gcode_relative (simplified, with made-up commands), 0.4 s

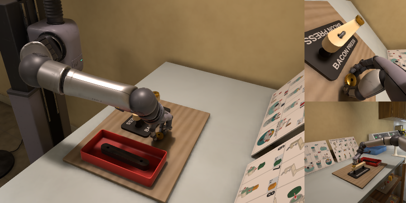R 550 -285 26, 0 0 -100, 37 93 0, 29, tips 13 19 104, 20 61 105, 5 60 105, -8 34 55. Base. Camera 682 -906 559, -21 81 -54, 97 26 3

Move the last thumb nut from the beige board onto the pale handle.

G91 G1 X0.0 Y0.0 Z0.0 A0.0 B0.0 C0.0 S9.5
M100 (thumb) 0.3 3.8 -0.6
M100 (index) -0.1 -3.2 -0.3
M100 (middle) 0.0 -1.4 0.1
M100 (ring) 0.0 0.6 0.6
